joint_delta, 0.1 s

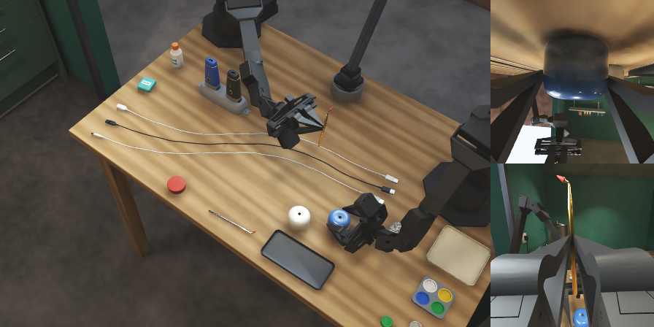R joints 56 44 62 133 48 46, 363 170 282, -1 95 31, 100 0 3, 4. L joints 0 20 129 76 64 -145, 383 291 34, 4 -87 -49, 100 5 0, 66. Camera 1030 617 1257, -39 -41 -82, -73 69 0

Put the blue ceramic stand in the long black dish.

R500500500500500500496 L500504500502499497500
